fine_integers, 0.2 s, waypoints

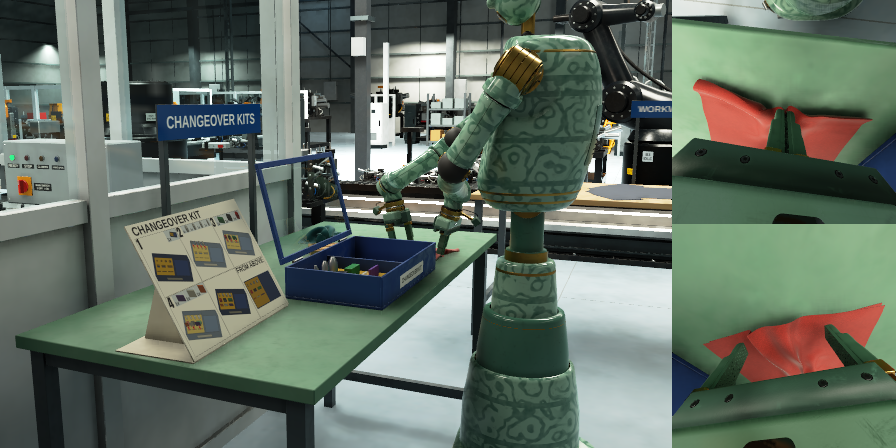R 405 -121 28, -24 6 -97, -24 -97 0, 108. L 277 -106 18, 24 -5 -97, 24 97 1, 2. Base. Camera -100 2101 504, 31 -93 -17, -95 -32 -1
40488,-12146,2795,-30692,3714,3848,10805,27657,-10563,1791,3484,28680,-350,174,0,0,0

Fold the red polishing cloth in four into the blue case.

40330,-12217,2854,-30691,3708,3865,6805,27658,-10555,1772,3482,28681,-348,136,2,2,-1
